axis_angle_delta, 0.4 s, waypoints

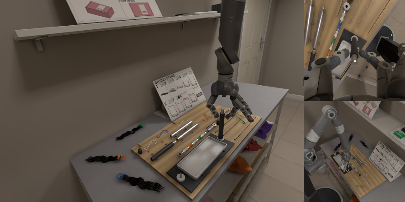R 388 -178 175, 0 0 -100, -99 -12 0, 26, tips 0 -26 176, 30 115 164, 0 24 178, -30 114 166. Base. Camera 314 541 588, 49 -76 -42, -86 -49 -12

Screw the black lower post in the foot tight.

position: 0.0 0.0 0.0; rotation: 0.00 0.00 1.00 48.5; gripper: 2.6; thumb: 0.0 0.1 0.0; index: 0.0 0.9 -0.7; middle: 0.0 0.0 0.0; ring: 0.0 1.0 -0.8
base: 0.0 0.0 0.0
